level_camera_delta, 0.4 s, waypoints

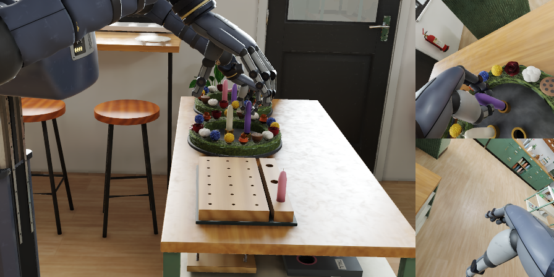R 48 230 847, 0 100 0, 98 0 -18, 96, tips 15 -12 123, 21 106 124, 4 106 125, -13 107 122, -28 104 102. L 157 524 1710, 0 100 0, -92 0 -38, 14, tips 15 -30 124, 24 -58 125, 6 -60 125, -10 -43 56, -22 -42 51. Base. Camera 640, 1 34 94, 100 -3 0

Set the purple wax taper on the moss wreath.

R500500500t500500500 L499509500500500500486t501485496i498508497m500507497r500500500l500500500 B500500500
